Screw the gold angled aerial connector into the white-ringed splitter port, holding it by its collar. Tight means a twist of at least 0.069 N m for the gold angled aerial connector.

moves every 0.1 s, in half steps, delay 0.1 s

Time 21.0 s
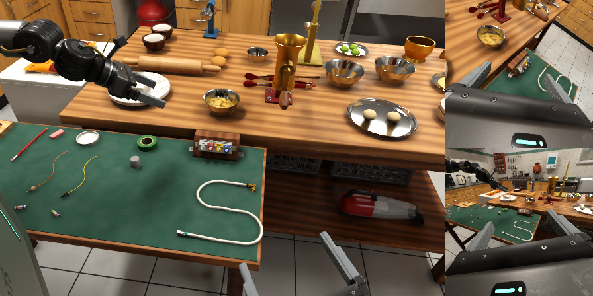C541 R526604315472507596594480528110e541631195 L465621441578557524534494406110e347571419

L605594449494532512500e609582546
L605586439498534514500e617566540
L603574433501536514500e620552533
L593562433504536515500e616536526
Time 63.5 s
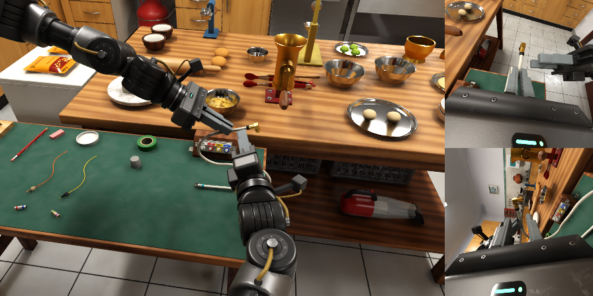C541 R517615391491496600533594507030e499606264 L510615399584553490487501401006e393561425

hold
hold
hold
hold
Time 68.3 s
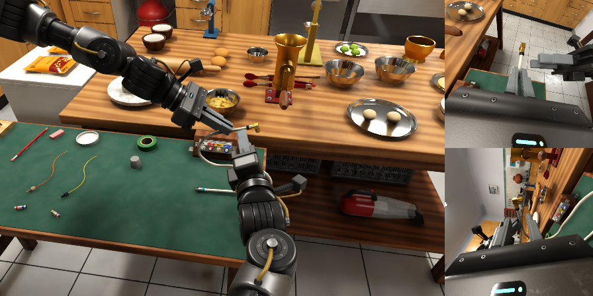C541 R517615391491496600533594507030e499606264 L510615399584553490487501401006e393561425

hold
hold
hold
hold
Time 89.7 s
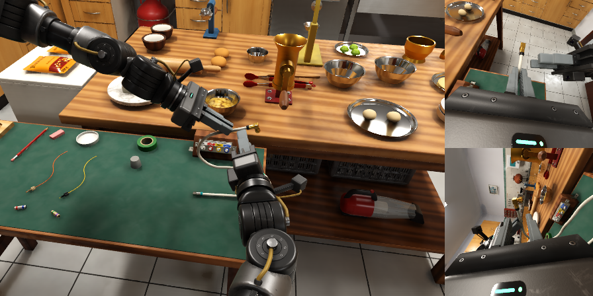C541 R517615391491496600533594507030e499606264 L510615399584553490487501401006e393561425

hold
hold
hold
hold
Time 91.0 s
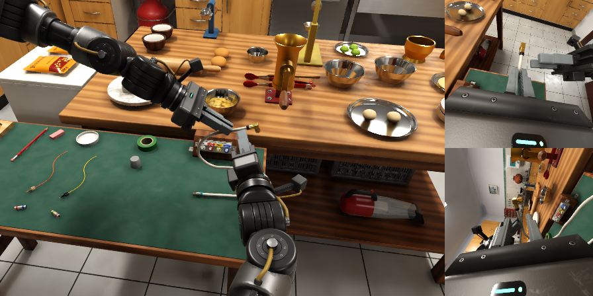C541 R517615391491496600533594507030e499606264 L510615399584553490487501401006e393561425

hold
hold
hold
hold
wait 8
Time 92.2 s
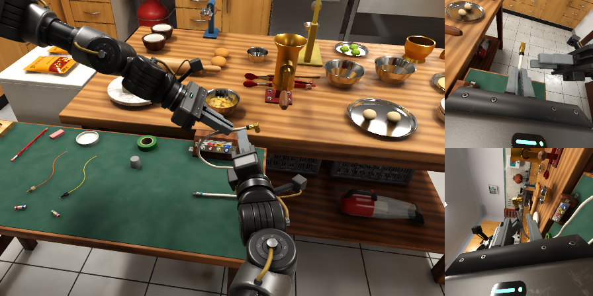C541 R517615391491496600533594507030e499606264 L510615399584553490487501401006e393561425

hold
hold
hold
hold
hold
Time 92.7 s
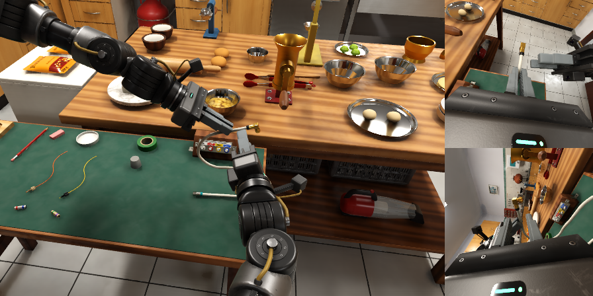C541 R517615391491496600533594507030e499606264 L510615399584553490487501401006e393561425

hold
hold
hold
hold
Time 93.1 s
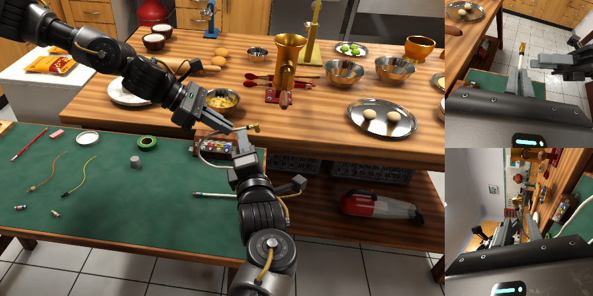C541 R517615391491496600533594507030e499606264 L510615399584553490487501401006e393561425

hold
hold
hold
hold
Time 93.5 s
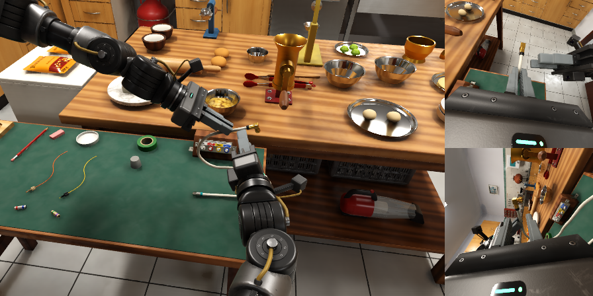C541 R517615391491496600533594507030e499606264 L510615399584553490487501401006e393561425

hold
hold
hold
hold
hold
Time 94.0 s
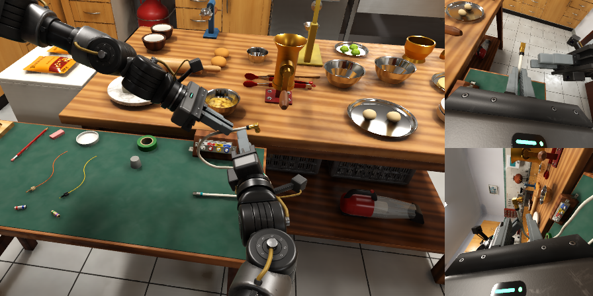C541 R517615391491496600533594507030e499606264 L510615399584553490487501401006e393561425

hold
hold
hold
hold
hold
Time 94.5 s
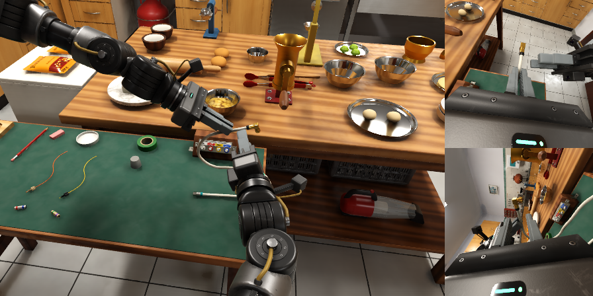C541 R517615391491496600533594507030e499606264 L510615399584553490487501401006e393561425

hold
hold
hold
hold
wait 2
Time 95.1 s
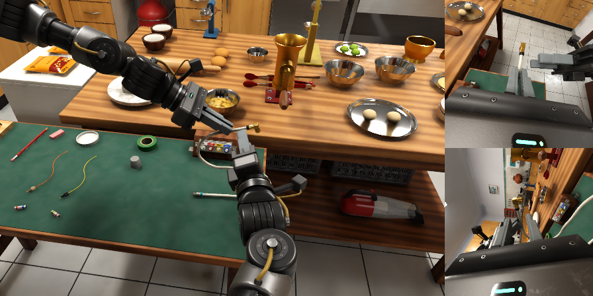C541 R517615391491496600533594507030e499606264 L510615399584553490487501401006e393561425

hold
hold
R499498508500502500496
R498498517501502502500
R496498528
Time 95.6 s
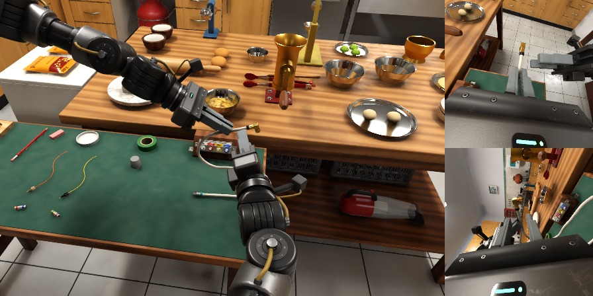C541 R517615391492496600533594507030e499606265 L510615399584553490487501401006e393561425

R497498532
R495498534
R497498530
R498498521
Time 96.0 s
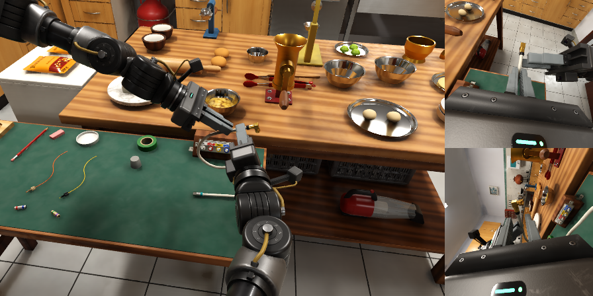C541 R516614397492495600532594507026e499604271 L510616400584553490487501401006e393561425

R499498516
hold
hold
hold
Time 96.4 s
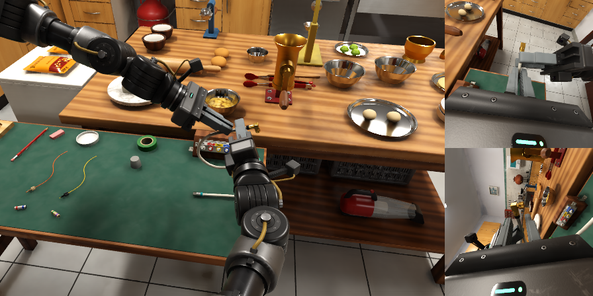C541 R516614401492495600532594507026e500602274 L510615399584553490487501401006e393561425

R500500500500500500474
hold
hold
hold
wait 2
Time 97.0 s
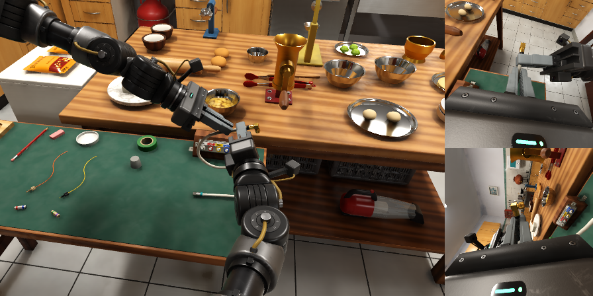C541 R516614401492495600532594507006e500602274 L510615400584553490487501401006e393561425

hold
hold
hold
hold
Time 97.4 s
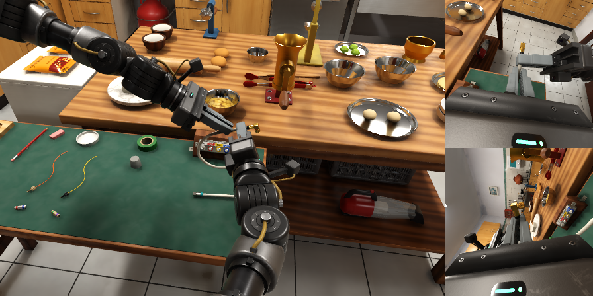C541 R516614401492495600532594507006e500602274 L510615399584553490487501401006e393561425

hold
hold
hold
hold
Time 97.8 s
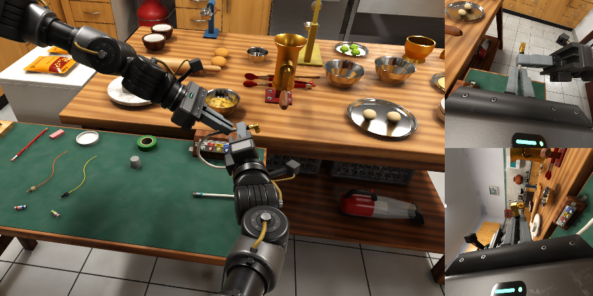C541 R516614401492495600532594507006e500602274 L510615399584553490487501401006e393561425

L500500497500500500518
hold
hold
L500500500
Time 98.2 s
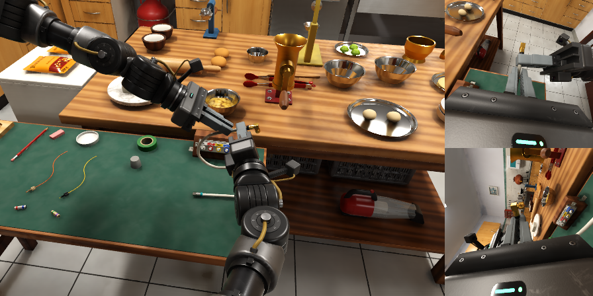C541 R516614401492495600532594507006e500602274 L510615399584553490487501401014e393561425

hold
hold
L499498498501500502500
L493490500500500507500
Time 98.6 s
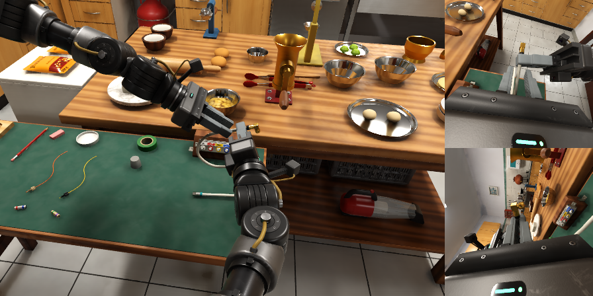C541 R516614401492495600532594507006e500602274 L510616399584553490487501401024e393561424

L488478501501500514500
L484466502502500526500
L486460501502500536500
L503464500503498540500
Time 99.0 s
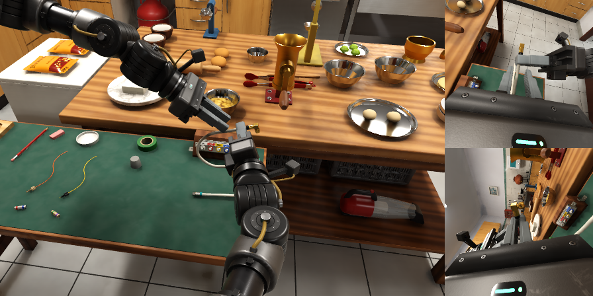C541 R516614401492495600532594507006e500602274 L508611400577563490487500401024e395556427

L524472499502498543500
L545480497502498543500
L554484495502498543500
L555488494502498543500
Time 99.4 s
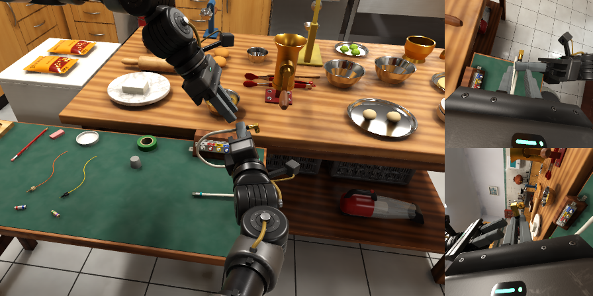C541 R516614401492495600532594507006e500602274 L513606399557582492488498401024e413545430

L548490494502498543500
L535494494502498536500e608450467
L521500494502500526500e577458473
L509502498502500513500
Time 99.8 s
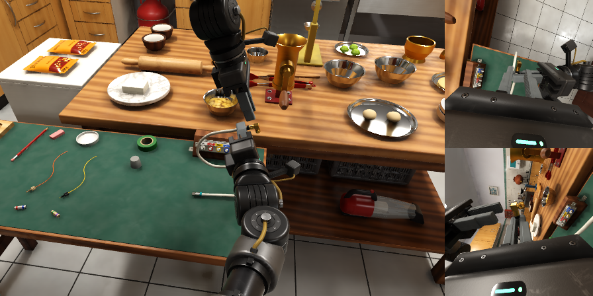C541 R516614401492495600532594507006e500602274 L522604398534594493490496401024e439535424

hold
hold
hold
hold
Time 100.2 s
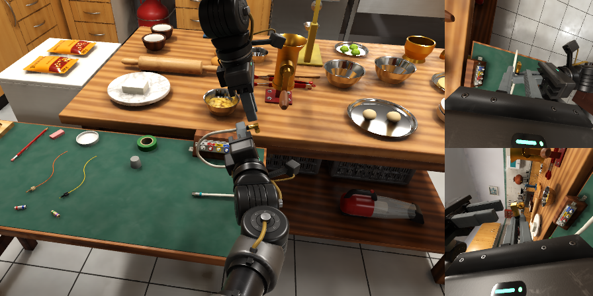C541 R516614401492495600532594507006e500602274 L522605398531595494490497401024e444532422

hold
hold
hold
hold
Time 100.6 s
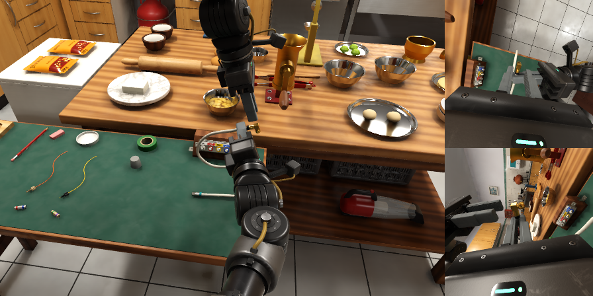C541 R516614401492495600532594507006e500602274 L522605398531595494490497401024e444532422

hold
hold
hold
hold
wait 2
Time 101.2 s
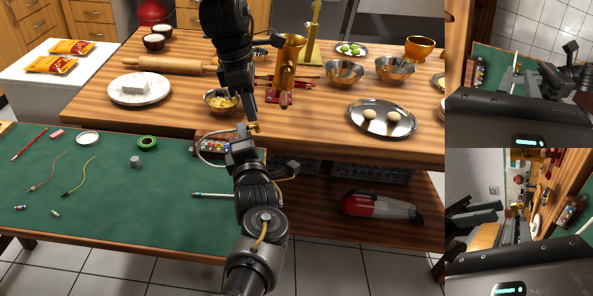C541 R516614401492495600532594507006e500602274 L522605398531595494490497401024e444532422

hold
hold
hold
hold
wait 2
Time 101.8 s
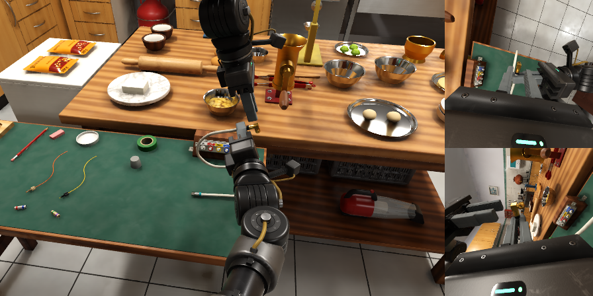C541 R516614401492495600532594507006e500602274 L522605398531595494490497401024e444532422

hold
hold
hold
hold
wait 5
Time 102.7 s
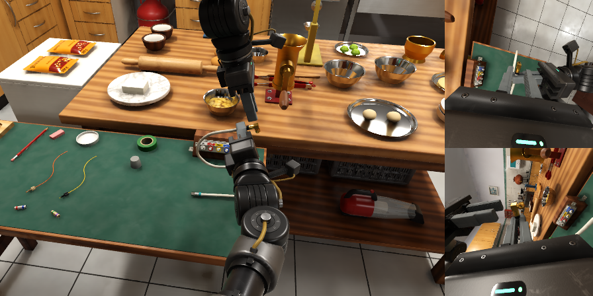C541 R516614401492495600532594507006e500602274 L522605398531595494490497401024e444532422

hold
hold
hold
hold
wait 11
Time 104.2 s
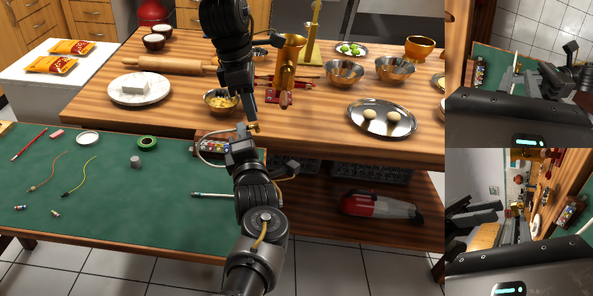C541 R516614401492495600532594507006e500602274 L522605398531595494490497401024e444532422

hold
hold
hold
hold
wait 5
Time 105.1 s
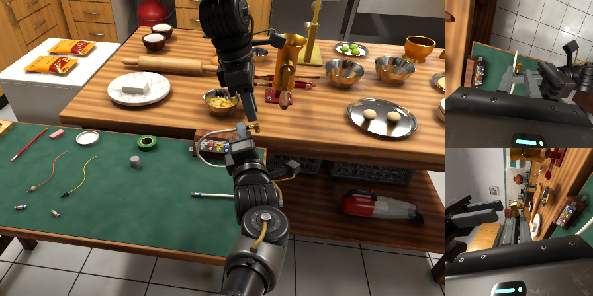C541 R516614401492495600532594507006e500602274 L522605398531595494490497401024e444532422

hold
L500500500500500500497
L503508498
L506518498501500502500
L509528498
L512534499
L510536497
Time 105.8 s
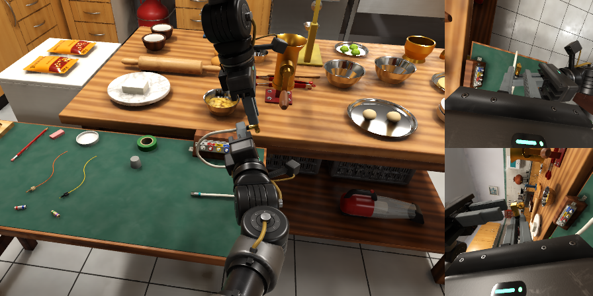C541 R516614401492495600532594507006e500602274 L524609398530595494490497401021e446535421

L510532497
L508524497
L504516499
L502508499
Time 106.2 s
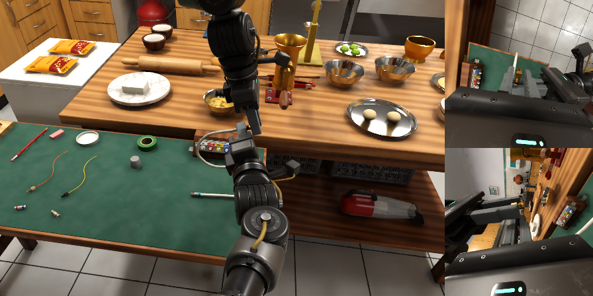C541 R516614401492495600532594507006e500602274 L525614398530595494490497401021e448538419

hold
hold
L500500500500500500479
hold
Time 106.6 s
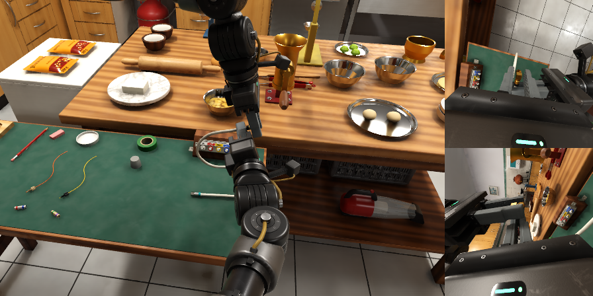C541 R516614401492495600532594507006e500602274 L526615398530595494490497401021e448538419

hold
hold
hold
hold
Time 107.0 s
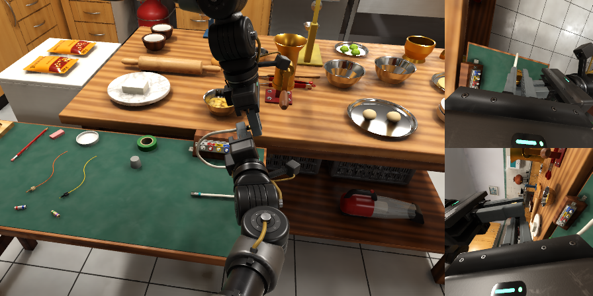C541 R516614401492495600532594507006e500602274 L526615398530595494490497401011e448538419

hold
hold
hold
hold
hold
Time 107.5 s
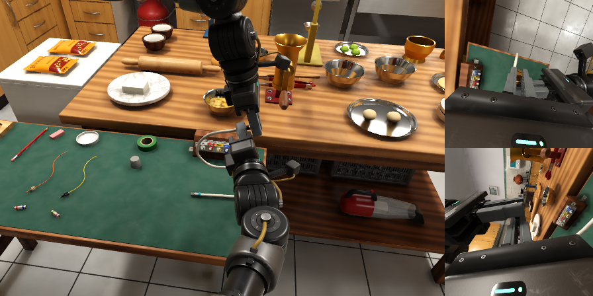C541 R516614401492495600532594507006e500602274 L526615398530595494490497401011e448538419

hold
hold
hold
hold
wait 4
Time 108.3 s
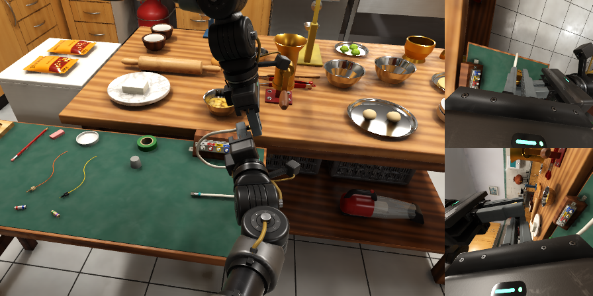C541 R516614401492495600532594507006e500602274 L526615398530595494490497401011e448538419

hold
hold
hold
hold
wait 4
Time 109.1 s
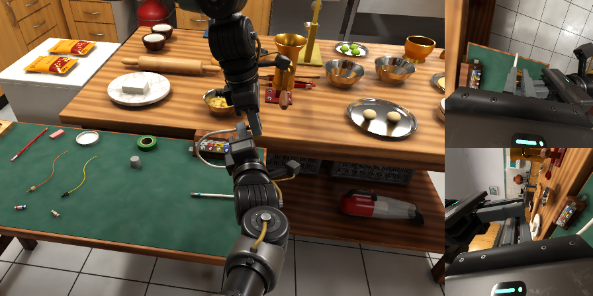C541 R516614401492495600532594507006e500602274 L526615398530595494490497401011e448538419

hold
hold
hold
hold
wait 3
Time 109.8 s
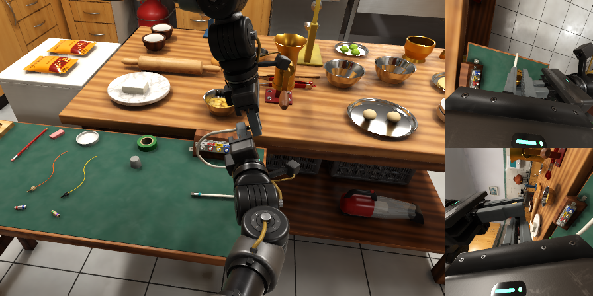C541 R516614401492495600532594507006e500602274 L526615398530595494490497401011e448538419

hold
hold
hold
hold
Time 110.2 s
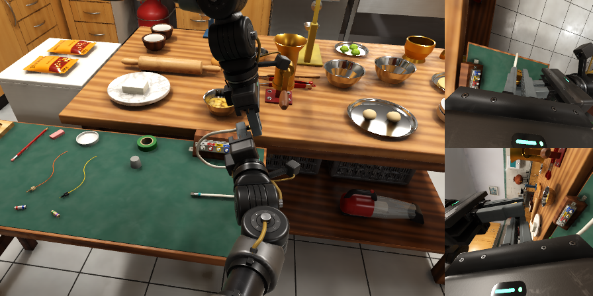C541 R516614401492495600532594507006e500602274 L526615398530595494490497401011e448538419

hold
hold
hold
hold
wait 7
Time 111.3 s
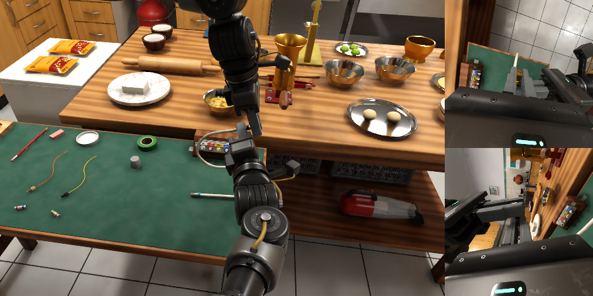C541 R516614401492495600532594507006e500602274 L526615398530595494490497401011e448538419

hold
hold
hold
hold
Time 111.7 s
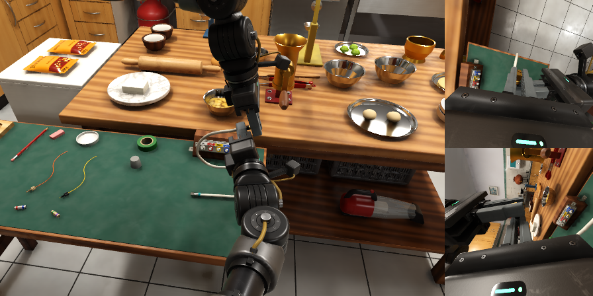C541 R516614401492495600532594507006e500602274 L526615398530595494490497401011e448538419

hold
hold
hold
hold
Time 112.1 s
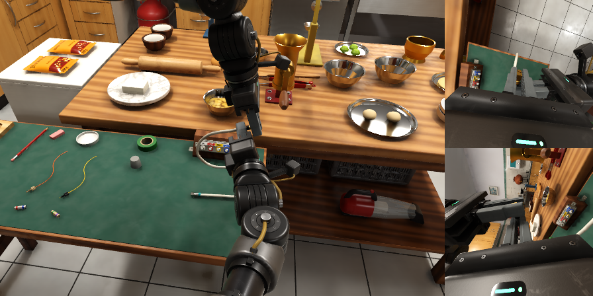C541 R516614401492495600532594507006e500602274 L526615398530595494490497401011e448538419

hold
hold
hold
hold
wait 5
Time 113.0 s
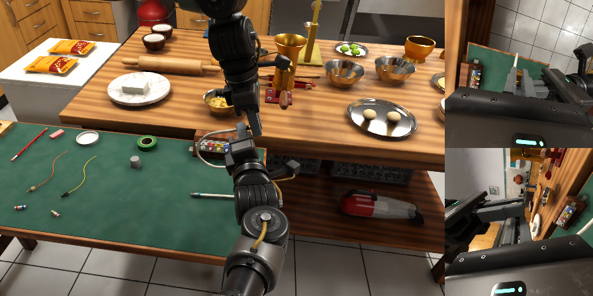C541 R516614401492495600532594507006e500602274 L526615398530595494490497401011e448538419

hold
hold
hold
hold
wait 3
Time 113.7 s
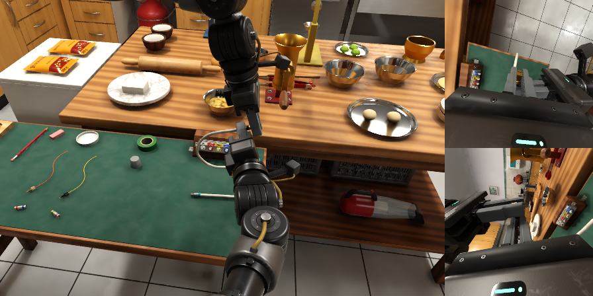C541 R516614401492495600532594507006e500602274 L526615398530595494490497401011e448538419

hold
hold
hold
hold
hold
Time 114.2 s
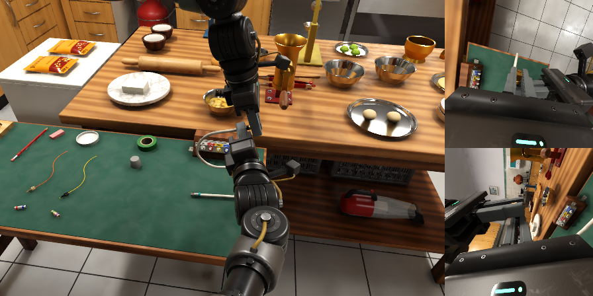C541 R516614401492495600532594507006e500602274 L526615398530595494490497401011e448538419

hold
hold
hold
hold
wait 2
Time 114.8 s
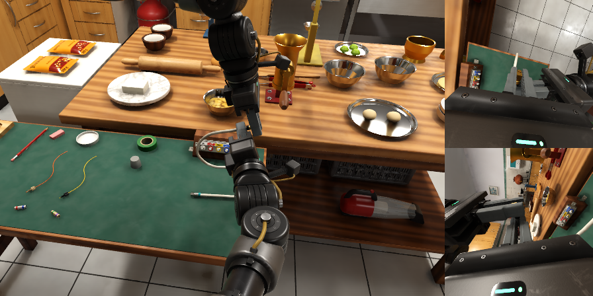C541 R516614401492495600532594507006e500602274 L526615398530595494490497401011e448538419

hold
hold
hold
hold
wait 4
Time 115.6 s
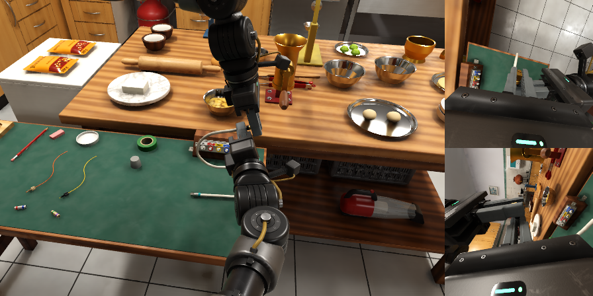C541 R516614401492495600532594507006e500602274 L526615398530595494490497401011e448538419

hold
hold
hold
hold
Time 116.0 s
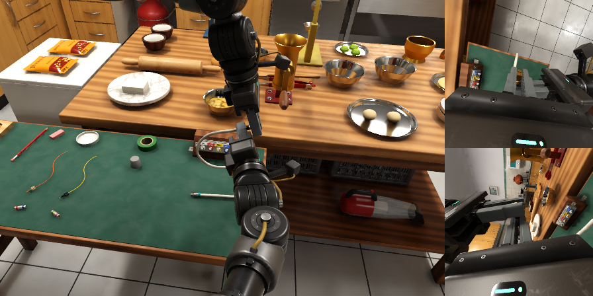C541 R516614401492495600532594507006e500602274 L526615398530595494490497401011e448538419

hold
hold
hold
hold
hold
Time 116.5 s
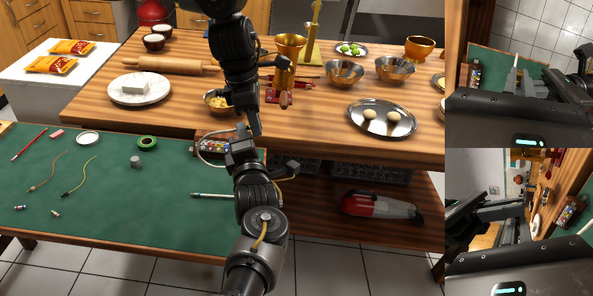C541 R516614401492495600532594507006e500602274 L526615398530595494490497401011e448538419

hold
hold
hold
hold
hold
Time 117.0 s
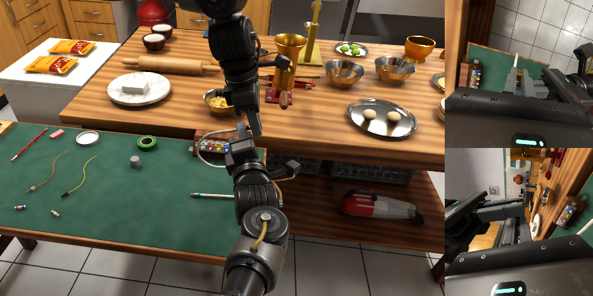C541 R516614401492495600532594507006e500602274 L526615398530595494490497401011e448538419

hold
hold
hold
hold
hold
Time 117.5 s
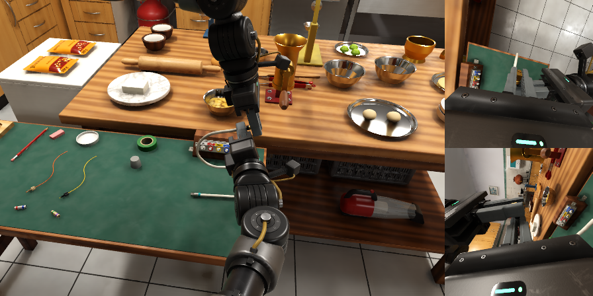C541 R516614401492495600532594507006e500602274 L526615398530595494490497401011e448538419

hold
hold
hold
hold
hold
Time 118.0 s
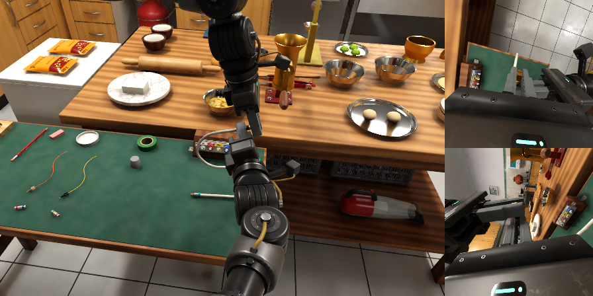C541 R516614401492495600532594507006e500602274 L526615398530595494490497401011e448538419

hold
R500498500500500500524
hold
hold
hold
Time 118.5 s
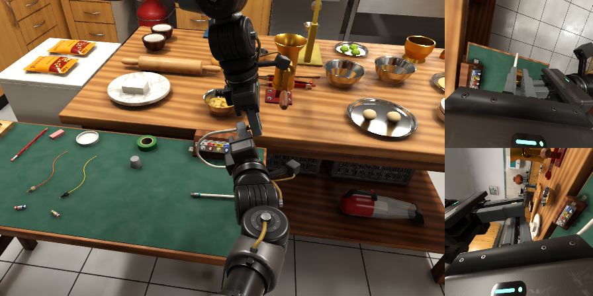C541 R516614401492495600532594507006e500602274 L526615398530595494490497401011e448538419

hold
hold
R499500498
hold
